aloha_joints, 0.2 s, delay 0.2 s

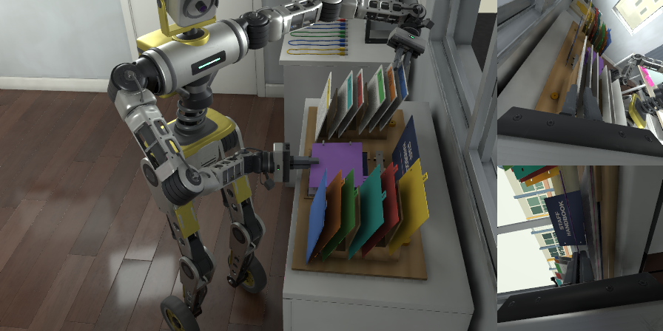R joints 54 8 -117 100 -52 -64 19, 362 157 924, 70 72 -3, 2 -6 -100, 3. L joints 81 87 -95 44 -22 102 -78, 352 561 1071, 36 -80 -47, -70 -57 44, 14. Torso joints 469. Base. Camera 1175 -778 1894, -60 51 -62, 67 74 -5
[1.416, 1.519, -1.653, 0.775, -0.390, 1.778, -1.367, 0.12, 0.949, 0.147, -2.045, 1.739, -0.904, -1.111, 0.326, 0.02, 0.469, 0.000, 0.000, 0.000]

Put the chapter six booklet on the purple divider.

[1.418, 1.512, -1.652, 0.762, -0.393, 1.788, -1.360, 0.00, 0.959, 0.149, -2.048, 1.751, -0.863, -1.102, 0.291, 0.17, 0.468, 0.000, 0.000, 0.000]
